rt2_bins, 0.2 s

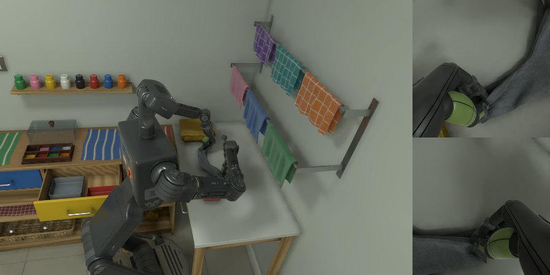R 483 88 202, -42 20 -89, 89 -10 -44, 0, tips 14 46 124, 21 51 126, 3 48 126, -13 47 122, -28 49 110. L 462 304 201, -47 2 -88, -83 33 45, 0, tips 15 -44 121, 21 -57 125, 4 -55 123, -13 -52 122, -28 -54 109. Base. Camera -252 -944 1383, 40 69 -60, 90 -43 10

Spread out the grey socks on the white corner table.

0 128 128 128 128 128 128 255 127 124 130 128 131 129 128 131 128 128 131 128 128 130 128 128 128 128 128 128 128 255 127 130 129 128 126 128 128 128 128 128 126 128 128 126 128 128 128 128
